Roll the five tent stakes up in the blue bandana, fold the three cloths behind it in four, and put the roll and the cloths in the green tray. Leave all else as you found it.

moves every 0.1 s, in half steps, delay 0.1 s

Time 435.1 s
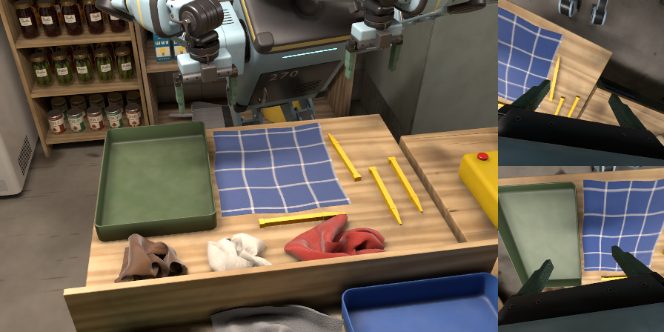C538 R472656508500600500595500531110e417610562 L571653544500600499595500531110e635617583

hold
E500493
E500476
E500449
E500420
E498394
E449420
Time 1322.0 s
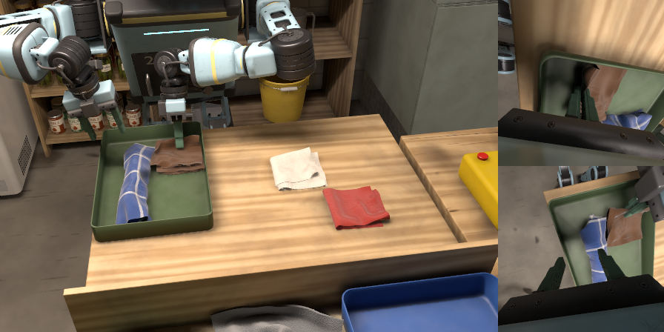C538 R410674509520598509597479511062e327623530 L449696526504594466512466407004e521631527

hold
hold
hold
hold
L500500500500500500510
L500500502500500500512
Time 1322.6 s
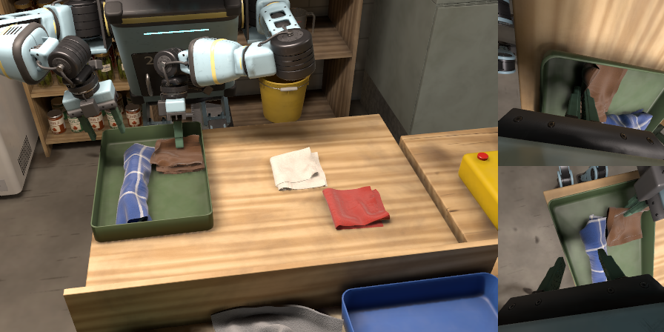C538 R410674509520598509597479511062e327623530 L449696526504594466512466407004e520631527

L499498504
L499496504500500500503
L499494504
L499494504500500498503
L500492502
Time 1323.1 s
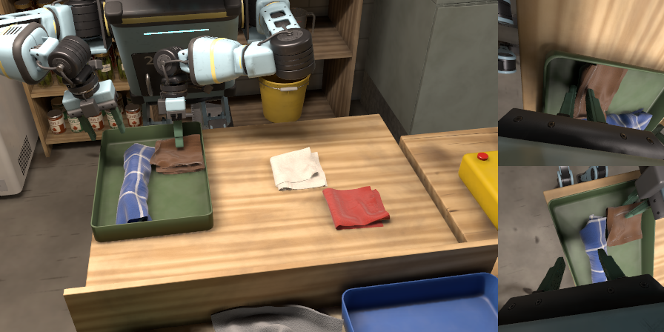C538 R410674509520598509597479511062e327623530 L449695527504594466512466407022e520631527

L500488502500500500500
L499482504
L499476504504500501500
L499474504506500501500
L501474504504500501500
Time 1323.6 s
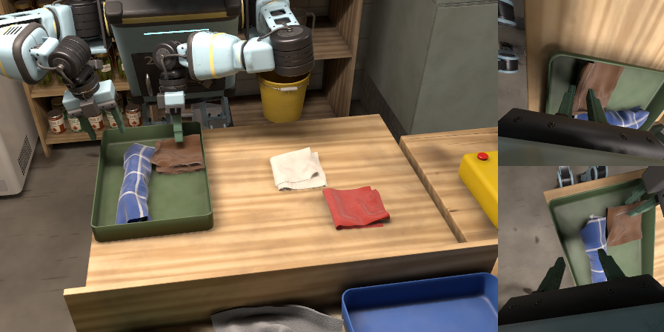C538 R410674509520598509597479511062e327623530 L449691528504595468512467406022e521628527

L501470504504500501500
L504466501506498501507
L508462497510492503500
L515458494513486506512
L519452491515484506500
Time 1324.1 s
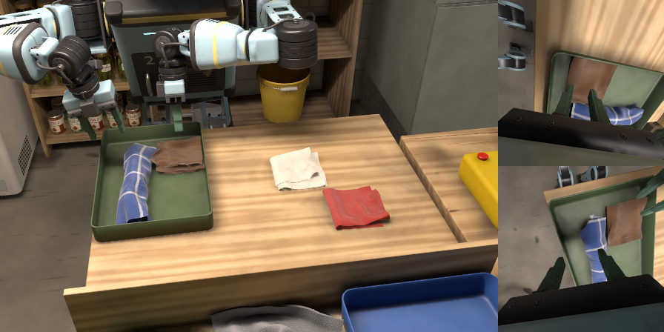C538 R410674509520598509597479511062e327623530 L450681528503597474517474405034e525624529

L520452489514484504500
L513470494510490503500
hold
L500502500500498500500
hold
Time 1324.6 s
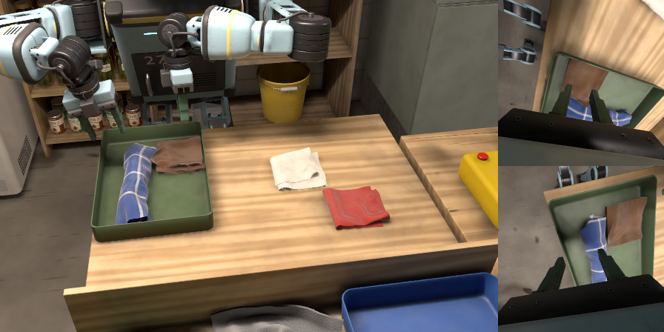C538 R410674509520598509597479511062e327623530 L453674527502599483526483405034e529623530

hold
L519500491502488500500
L541500483502474502500e537496511
L549500480504468503500
L549500480504468503503
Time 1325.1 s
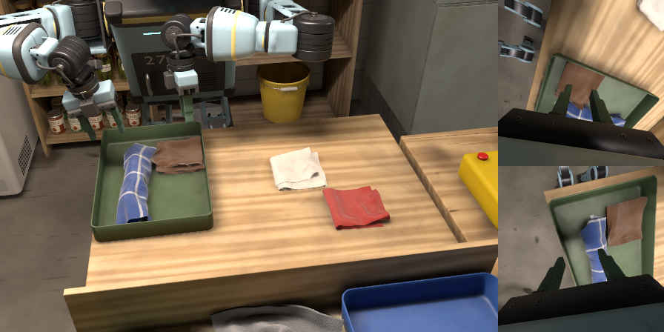C538 R410674509520598509597479511062e327623530 L459674524503599484539484409034e535623532

L547500480504468503500
L547500480504468503500
L547500480504468503500
L547500480502468500500
L547500480502468500500
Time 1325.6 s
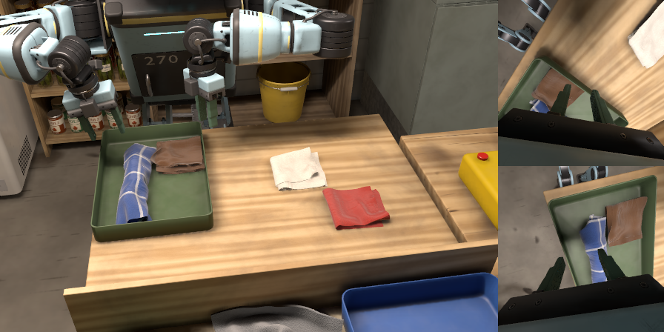C538 R410674509520598509597479511062e327623530 L472674519504599489564488424037e546624537

L547500480504468503503
L547504480504468503500
L547506480504468503500e530502520
L545510480502468502500e528504520
L545516480502468502500e528510520
